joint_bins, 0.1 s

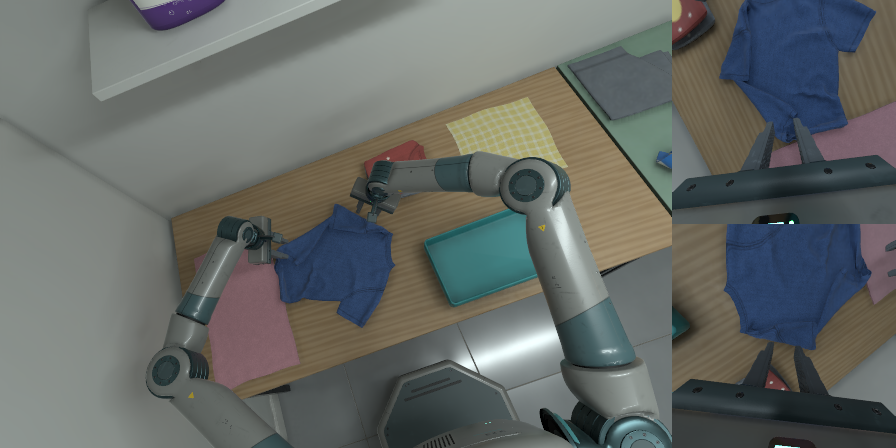R joints 106 11 -127 75 -63 46 94, 741 2 139, 17 25 -95, 63 71 29, 38. L joints 90 42 -97 79 97 -74 -72, 724 284 141, 8 -17 -98, -95 29 -13, 36. Torso joints 719. Base. Camera 261 29 1207, 41 6 -91, -30 -93 -20

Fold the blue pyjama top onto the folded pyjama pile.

129 127 129 136 124 131 140 76 128 124 127 126 127 126 127 72 128 128 128 128
